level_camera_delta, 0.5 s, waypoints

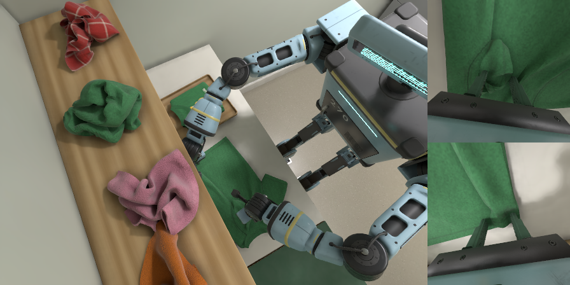R -93 1024 268, -4 100 -3, -81 -6 -58, 50. L 141 1025 70, -5 100 -2, 81 5 59, 50. Base. Camera 1044, 0 94 35, 100 0 0

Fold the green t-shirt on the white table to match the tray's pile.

R527403519503501493500 L524397519504500493500 B500500500
